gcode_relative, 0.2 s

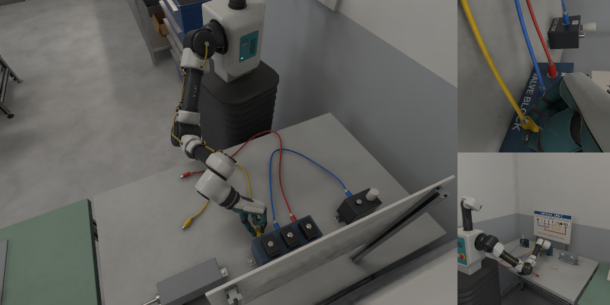R 608 -363 910, 63 -17 -75, 27 96 0, 4, tips 13 33 124, 16 59 125, 7 45 63, -10 43 56, -22 42 51. Base. Camera 807 -585 1700, -51 33 -80, 57 82 -3

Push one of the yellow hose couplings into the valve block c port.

G91 G1 X2.0 Y-0.5 Z2.9 A0.8 B3.6 C0.1 S0.0
M100 (thumb) 0.7 1.7 -0.9
M100 (index) 0.9 -0.8 -0.3
M100 (ring) 0.1 -0.1 1.3
